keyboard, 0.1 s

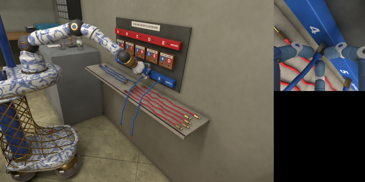R 94 426 1088, 64 62 46, 75 -38 -53, 18, tips 0 -18 133, 15 8 132, -14 9 132. Base. Camera 1314, 2 46 89, 100 -4 0

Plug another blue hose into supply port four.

> a11 r8 s2 k1 q1 z7
